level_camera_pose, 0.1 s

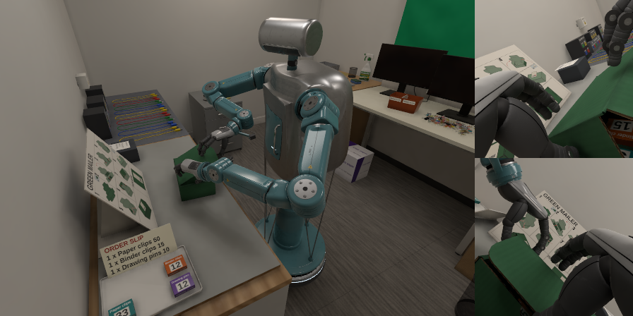R -119 554 897, -44 84 -32, -68 -55 -49, 80, tips 15 -1 124, 21 95 125, 4 94 125. L -193 579 782, -26 86 44, 86 42 -31, 52, tips 15 -13 124, 21 -80 125, 4 -81 126. Base. Camera 1493, -1 54 84, 100 1 0
R470638474456584468432445451080t500500500i500500500m500500500 L452645446474586544586542469052t500500500i500500500m500500500 B500500500

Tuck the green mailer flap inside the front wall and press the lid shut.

R468636473457585469431447451080 L452647446473586543585542469059t496508500
